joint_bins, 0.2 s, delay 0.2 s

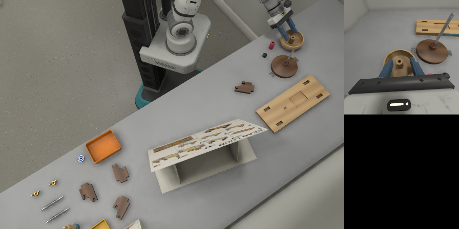R joints -31 17 128 -95 43 -44, 566 130 925, 75 -34 -57, -40 -92 1, 48. Torso joints 391. Camera 422 -853 2078, -19 33 -93, 93 36 -6

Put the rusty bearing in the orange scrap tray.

152 120 141 99 115 139 117 128
